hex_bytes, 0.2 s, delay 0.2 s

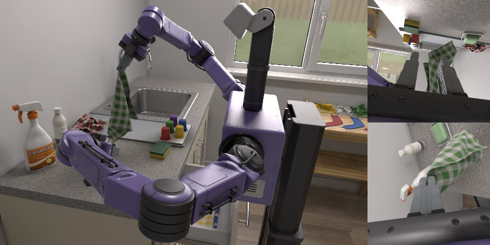R -218 268 1070, -55 83 13, 80 56 -20, 2. L -218 474 822, 19 50 84, -97 0 22, 35. Base. Camera 1555, 2 41 91, 100 -4 0

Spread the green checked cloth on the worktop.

800800800800800800F71800800800800800800A1A800800800
